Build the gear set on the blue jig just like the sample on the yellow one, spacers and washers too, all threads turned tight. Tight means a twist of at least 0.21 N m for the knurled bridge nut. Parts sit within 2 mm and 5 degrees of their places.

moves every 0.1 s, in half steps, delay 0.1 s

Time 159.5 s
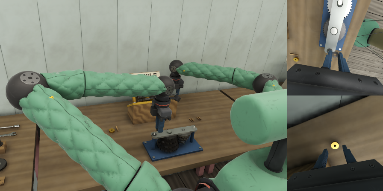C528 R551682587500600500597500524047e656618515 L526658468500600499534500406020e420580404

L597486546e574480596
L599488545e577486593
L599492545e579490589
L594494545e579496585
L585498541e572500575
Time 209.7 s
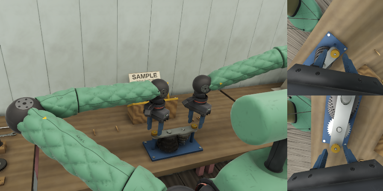C528 R568660487500600500431500572050e689562483 L514660467500600500425500566050e408602399

R574414510 L439414462500484500500e473484424
R582430513 L430428458500482500500
R584442516 L425442458500484500500
R576456516e570526469 L432456462500486500500
R564470513e555522475 L445470468498490501500
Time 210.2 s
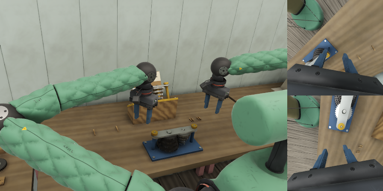C528 R587641490500600500431500572050e713566471 L497641458500600501416500554050e400601376

R549482510e537520485 L459482474498494501500
R532494505e521516493 L473494483498496501500
R519500501 L485498490
hold
L499498498501500502500
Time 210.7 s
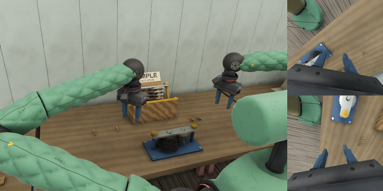C528 R596638492500600500431500572050e720570468 L488638453500600500413500550050e397603369

R502498499
hold
hold
hold
hold
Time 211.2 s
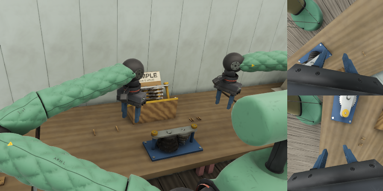C528 R597638492500600500431500572050e720570468 L488638453500600500413500550050e397603369

hold
hold
hold
hold
hold
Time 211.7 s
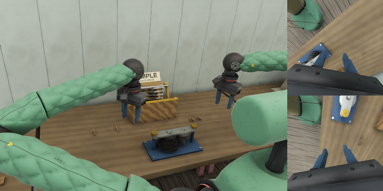C528 R597638492500600500431500572050e720570468 L488638453500600500413500550050e397603369

done
